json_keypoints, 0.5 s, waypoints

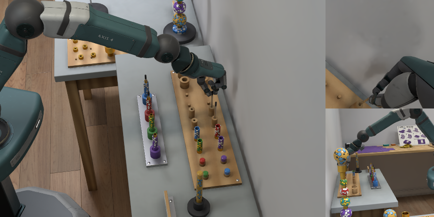R 653 267 99, 10 4 -99, 91 39 11, 0, tips 15 37 125, 16 53 126, 7 44 73. Base. Camera 835 -831 1210, -20 65 -73, 96 27 -2
{"arm": {"points": [640.9, 262.5, 218.0, 644.2, 263.5, 97.7, 662.4, 271.3, 99.9], "thumb": [14.9, 36.6, 124.7], "index": [16.3, 53.3, 125.9], "middle": [6.5, 43.6, 72.9]}, "base": [0.0, 0.0, 0.000]}

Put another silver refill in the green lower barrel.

{"arm": {"points": [633.5, 256.9, 267.7, 636.6, 257.7, 147.3, 655.4, 265.6, 149.6], "thumb": [15.9, 41.6, 123.7], "index": [16.8, 48.3, 124.3], "middle": [6.6, 43.7, 68.3]}, "base": [0.1, 0.0, 0.000]}
